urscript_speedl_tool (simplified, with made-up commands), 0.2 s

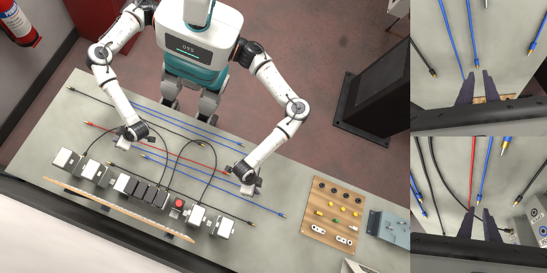R -258 1172 366, -48 86 16, -32 0 -95, 21. L 376 1174 147, 48 87 -15, 31 0 95, 21. Base. Camera 1241, 11 94 31, 99 -12 0

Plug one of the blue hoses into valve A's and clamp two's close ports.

right: speedl(in_tool([0.022, -0.001, 0.040, 0.00, 0.00, 0.00]), a=5)
right: rq_move(212)
left: speedl(in_tool([0.020, 0.004, 0.039, 0.00, -0.02, -0.02]), a=5)
left: rq_move(212)
set_base([0.000, 0.000, 0.00])
